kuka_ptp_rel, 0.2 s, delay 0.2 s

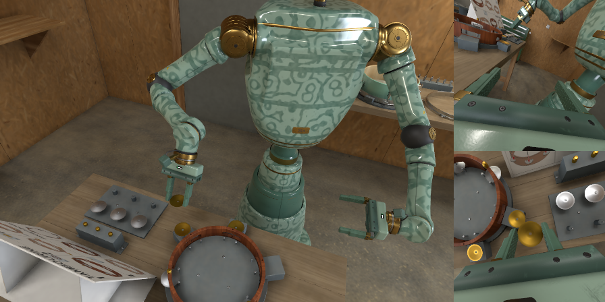R joints -7 57 -10 122 54 -88 -98, 387 -404 934, 44 -17 -88, -37 -93 0, 48. L joints 37 26 -59 44 -74 107 -149, 383 119 885, -28 -96 -7, -95 26 15, 110. Torso joints 431. Base. Camera 953 -275 1590, -77 2 -63, -1 100 4

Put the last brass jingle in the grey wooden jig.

R: PTP_REL {A1 7.41, A2 -6.46, A3 -5.72, A4 -2.33, A5 -0.41, A6 -5.20, A7 -1.49}
R: GRIP(39.7)
L: PTP_REL {A1 0.01, A2 -0.09, A3 -0.05, A4 -0.22, A5 -0.03, A6 0.09, A7 -0.17}
